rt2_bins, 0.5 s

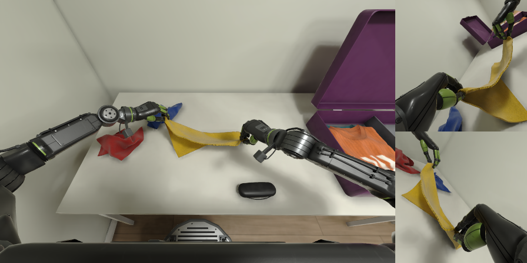R 454 -188 174, 27 12 -96, 84 46 29, 0, tips 16 32 124, 21 48 125, 3 46 125, -12 47 121, -28 49 109. L 553 157 174, 26 -37 -89, -53 72 -46, 0, tips 17 -57 121, 21 -70 127, 4 -61 123, -13 -60 122, -27 -62 109. Base. Head 0 52. Camera 98 0 675, 62 0 -79, 0 -100 0

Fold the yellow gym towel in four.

0 132 115 185 138 108 153 255 128 128 128 128 128 128 128 128 128 128 128 128 128 128 128 98 132 184 122 123 148 255 128 128 128 128 128 128 128 128 128 128 128 128 128 128 128 128 128 128 128 128
